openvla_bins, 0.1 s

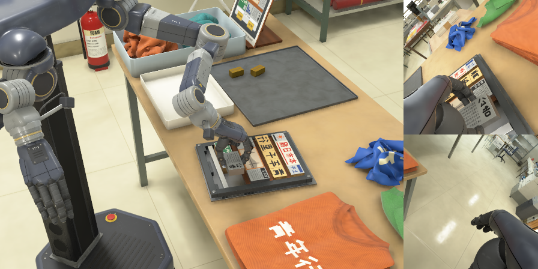R -311 137 1170, 4 80 60, 52 50 -70, 96, tips 15 -12 123, 21 106 124, 4 106 125, -13 107 122, -28 104 102. L 90 71 1531, 4 80 60, -98 16 -15, 41, tips 15 -19 124, 24 -74 125, 7 -75 125, -10 -42 56, -22 -42 51. Base. Camera 1063, -4 -80 -60

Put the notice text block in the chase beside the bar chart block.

128 128 128 128 128 128 255 128 128 128 128 128 128 128 128 128 128 128 128 128 128 128 128 130 129 128 128 128 68 128 128 128 128 128 128 128 128 128 128 128 128 128 128 128 128 128 128
